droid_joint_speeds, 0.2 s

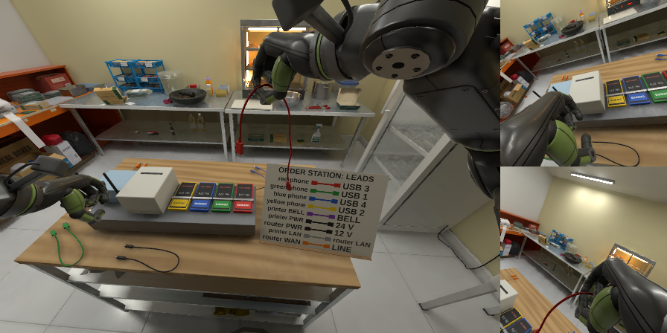R joints 103 31 -56 117 62 -77 67, 441 17 536, 38 45 -81, 78 31 54, 0, tips 18 38 106, 19 51 107, 7 45 63, -10 43 56, -22 42 51. L joints 54 117 -44 140 83 -56 68, 330 370 296, 10 -23 -97, -91 -42 0, 14, tips 18 -27 106, 18 -68 107, 6 -44 75, -10 -40 66, -21 -39 59. Torso joints 469. Base. Head 4 39. Camera 107 8 629, 78 5 -63, 7 -100 0

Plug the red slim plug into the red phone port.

[0.10, 0.22, 0.21, -0.36, 0.21, 0.38, -0.71, 1.00, 0.000, 0.000, 0.000, 0.000, 0.000, 0.000, 0.000, 0.000, 0.000, 0.000, 0.000, 0.000, 0.000, 0.000, 0.000, 0.00, 0.00, -0.01, 0.00, 0.00, 0.01, 0.00, 0.86, 0.000, 0.000, 0.000, 0.000, 0.000, 0.000, 0.000, 0.000, 0.000, 0.000, 0.000, 0.000, 0.000, 0.000, 0.000, 0.001, 0.000, 0.000, 0.00, 0.00, 0.00]
